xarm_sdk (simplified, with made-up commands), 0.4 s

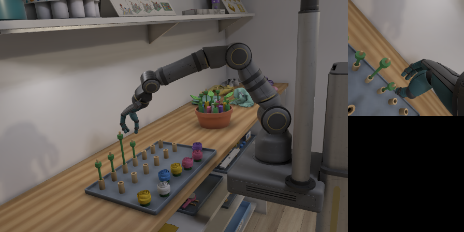R 537 238 156, -1 0 -100, 100 2 -1, 31, tips 13 18 105, 20 61 106, 5 61 105. Base. Camera -167 1029 524, 51 -81 -30, -85 -51 -8
arm.set_servo_cartesian([537.4, 238.5, 156.0, -179.6, 0.0, 91.4])
arm.set_gripper_position(326)
arm.move_thumb(12.7, 17.7, 104.7)
arm.move_index(20.4, 61.1, 105.6)
arm.move_middle(5.1, 61.2, 105.1)
base.move(0.0, 0.0, 0.0)

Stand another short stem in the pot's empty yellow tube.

arm.set_servo_cartesian([537.9, 240.6, 145.1, -179.7, 0.0, 91.5])
arm.set_gripper_position(327)
arm.move_thumb(12.8, 17.4, 104.7)
arm.move_index(20.3, 60.4, 105.7)
arm.move_middle(5.0, 61.3, 105.1)
base.move(0.0, 0.1, 0.0)
